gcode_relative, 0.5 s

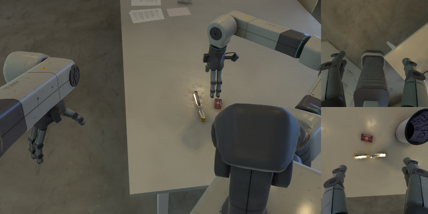R 417 -590 183, 0 0 -100, -68 74 0, 126, tips 0 -75 146, 12 74 147, -12 74 147. L 565 -2 310, 0 0 -100, 0 -100 0, 126, tips 0 75 145, 12 -74 147, -12 -74 147. Camera 90 169 905, 41 -53 -74, -79 -61 1

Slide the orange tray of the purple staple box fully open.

T1 G91 G1 X-3.0 Y-9.5 Z-11.8 A0.1 B0.2 C10.2 S126.1
